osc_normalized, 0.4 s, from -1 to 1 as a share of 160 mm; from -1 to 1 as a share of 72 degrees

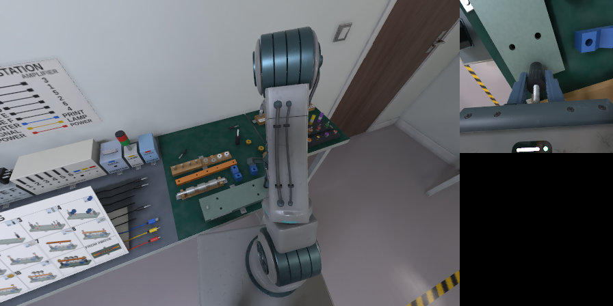R 370 -84 69, 0 0 -100, 100 -7 0, 26. Base. Head -9 52. Camera -2 139 771, 61 -9 -78, -15 -99 0

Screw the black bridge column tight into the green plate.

[0.000, 0.000, 0.000, -0.003, -0.005, -0.708, 1.00, 0.000, 0.000, 0.000, 0.000, 0.000]
